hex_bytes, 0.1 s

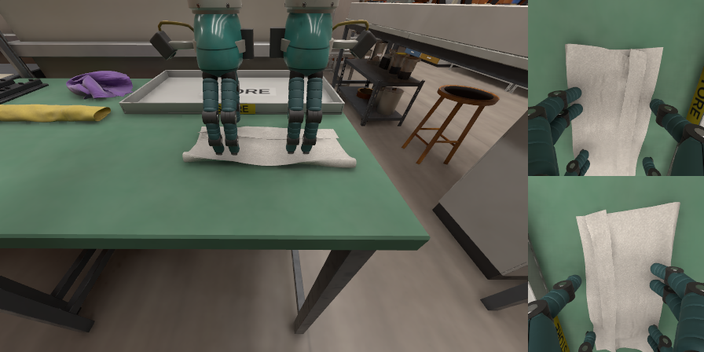R 53 156 289, 0 100 0, -1 0 -100, 87, tips 0 -53 146, 12 51 147, -12 51 146. L -55 157 287, 0 100 -1, 2 1 100, 86, tips 0 52 146, 12 -51 147, -12 -51 146. Base. Head 0 43. Camera 184, 0 68 73, 100 0 0

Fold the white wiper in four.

80E8137F180E80080072D8008548008007B18008007AE80080D7FA7F17E38018007938007A4800800850800800850800800800800800800
